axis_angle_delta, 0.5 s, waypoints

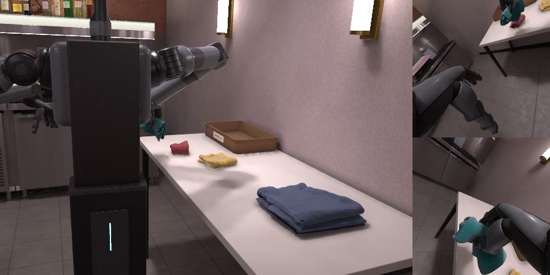R 595 -247 971, 12 -6 -99, 90 -42 13, 18, tips 16 31 123, 25 64 125, 6 67 124, -14 62 121. L 496 226 986, -1 0 -100, -82 57 1, 96, tips 17 13 122, 29 -106 123, 6 -107 125, -18 -107 121. Base. Camera -1167 48 1367, 92 -30 -25, -30 -95 4

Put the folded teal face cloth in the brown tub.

right position: -0.5 -0.4 0.3; rotation: 0.42 -0.87 0.27 0.4; gripper: 0.3; thumb: 0.3 1.8 -0.6; index: -0.1 -1.0 -0.3; middle: 0.0 -0.5 -0.2; ring: 0.0 -0.2 -0.1
left position: -0.3 -0.2 0.3; rotation: 0.66 -0.75 -0.12 0.4; thumb: 0.0 0.0 0.1; index: 0.0 0.0 0.0; middle: 0.0 0.0 0.0; ring: 0.0 0.1 0.0
base: 5.9 0.0 -0.1
